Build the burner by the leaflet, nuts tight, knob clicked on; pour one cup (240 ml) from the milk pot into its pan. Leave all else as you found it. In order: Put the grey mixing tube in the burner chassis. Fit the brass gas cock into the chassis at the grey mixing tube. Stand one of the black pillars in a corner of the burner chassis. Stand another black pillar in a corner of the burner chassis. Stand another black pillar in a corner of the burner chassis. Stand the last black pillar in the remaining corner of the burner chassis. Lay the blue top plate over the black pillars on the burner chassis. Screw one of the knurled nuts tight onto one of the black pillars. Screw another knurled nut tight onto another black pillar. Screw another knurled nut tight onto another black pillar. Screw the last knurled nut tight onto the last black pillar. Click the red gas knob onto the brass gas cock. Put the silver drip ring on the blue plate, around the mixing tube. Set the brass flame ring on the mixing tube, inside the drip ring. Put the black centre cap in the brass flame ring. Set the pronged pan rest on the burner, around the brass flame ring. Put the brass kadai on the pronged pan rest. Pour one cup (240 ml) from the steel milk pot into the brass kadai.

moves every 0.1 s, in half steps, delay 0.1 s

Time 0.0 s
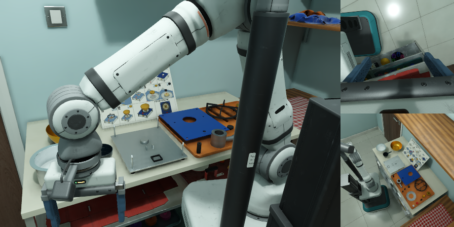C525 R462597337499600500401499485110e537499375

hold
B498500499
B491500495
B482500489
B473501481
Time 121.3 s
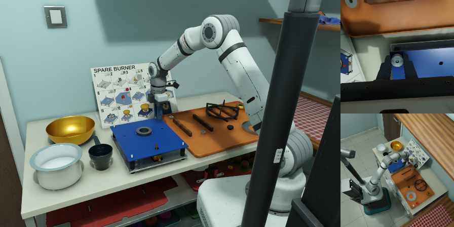C525 R488627513500600500535500406023e538521451

R500500500501618498500
R500500500501620498500
R500500500501620498500
R499500502501620498500
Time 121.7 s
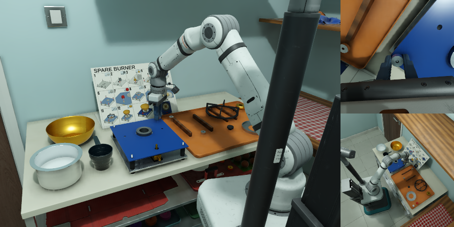C525 R488627513500600500455500411023e538521451

R499500502501618498500
R499500502503618499500
R500500500503618499500
R500500500503620499500
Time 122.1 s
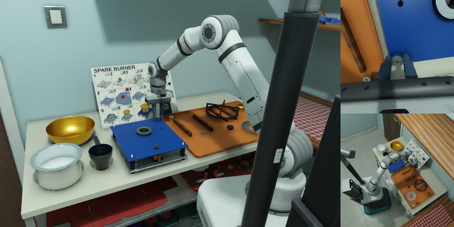C525 R488627513500600499404500473023e538521451

R500500500501620498500
R500500500501618498500
R500500500501618498500
R500500500501618498500
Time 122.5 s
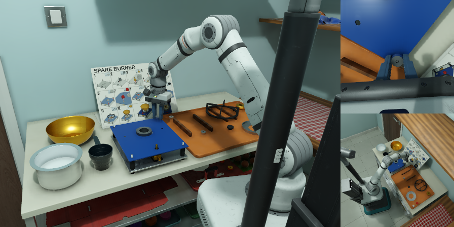C525 R488627513500600500415500553023e538521451

R500500500501620498500
R500500500501620498500
R500500500501618498500
R500500500501618498500
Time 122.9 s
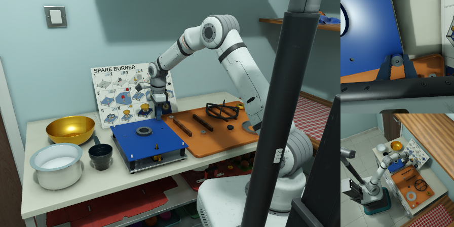C525 R488627513500600500482500598023e538521451

R500500500501620498500
R500500500501594498500
R500500500501550498500
hold
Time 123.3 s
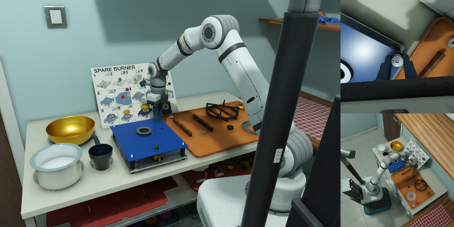C525 R488627513500600500556500583023e538521451

R500500500500502500500
hold
hold
R500500500500500500510
R500500500500500500509
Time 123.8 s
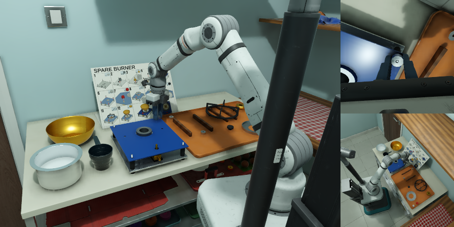C525 R488627513500600500561500579023e538521451

hold
R500498500
R500498500500492500500
R500498500500454500500
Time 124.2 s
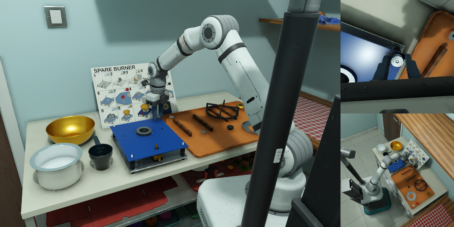C525 R488627513500600500561500579032e538521451

R500500500500412500500
R500500500499388502500
R501500498499382502500
R503500499499382502500
